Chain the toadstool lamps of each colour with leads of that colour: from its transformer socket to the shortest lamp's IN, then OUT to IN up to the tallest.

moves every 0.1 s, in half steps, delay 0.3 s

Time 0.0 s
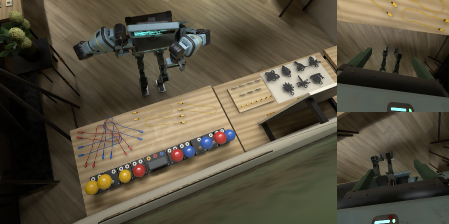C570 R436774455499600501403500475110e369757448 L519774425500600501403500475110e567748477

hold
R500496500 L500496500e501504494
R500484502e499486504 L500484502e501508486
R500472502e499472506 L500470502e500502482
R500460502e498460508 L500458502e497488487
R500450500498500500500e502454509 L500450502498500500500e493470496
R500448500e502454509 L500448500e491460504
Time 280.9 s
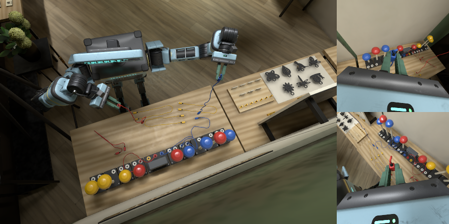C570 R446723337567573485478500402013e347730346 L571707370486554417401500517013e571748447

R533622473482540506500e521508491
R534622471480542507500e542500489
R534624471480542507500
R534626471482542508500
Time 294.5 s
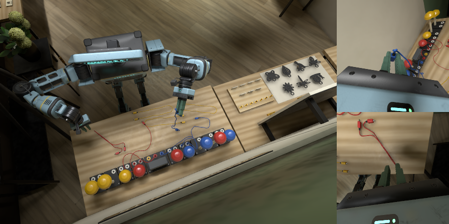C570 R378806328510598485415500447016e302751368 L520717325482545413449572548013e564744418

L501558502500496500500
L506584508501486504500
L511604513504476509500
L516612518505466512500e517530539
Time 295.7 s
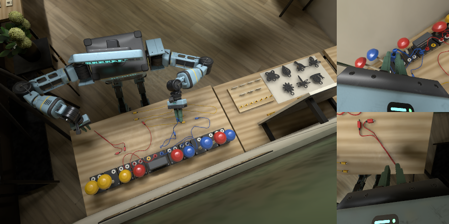C570 R378806328510598485415500447016e302751369 L527772334521549415420558514013e571763431

L524626518495462513500
L537620509493466511500
L552614496493470511500e496540501
L574592475494482515500
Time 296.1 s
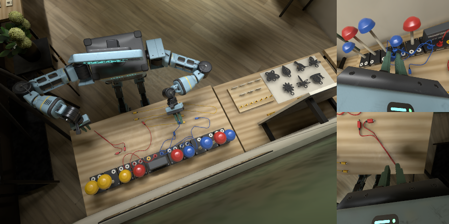C570 R378806328510598485415500447016e302751369 L532800339541550423414549486013e571773429

L588564459493490519500
L584542460492496523500
L568528465492500525500
L555520470492502525500
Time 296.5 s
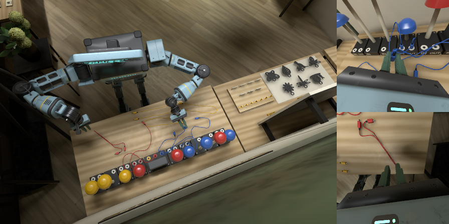C570 R378806328510598485415500447016e302751368 L545823336550551430414539467013e570782430

L545518474490502524500
L545520476490500522500
L545520476489500520500
L538518478490500516500
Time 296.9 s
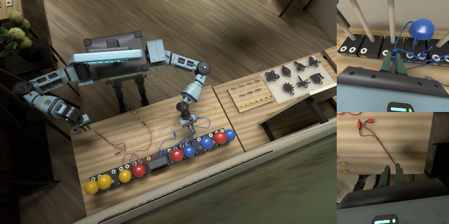C570 R378806328510598485415500447016e302751369 L559830329541555427409521465013e571781436

L530516485493502513500
L522512487496502509500
L514508491497500505500
L507504496499500504500
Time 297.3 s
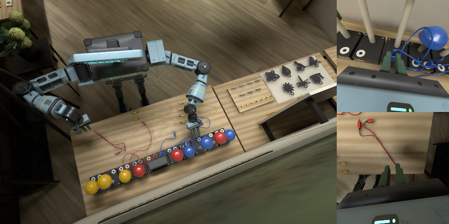C570 R378806328510598485415500447016e302751368 L568834324533555423407505463013e571782438

L504502499
hold
hold
hold
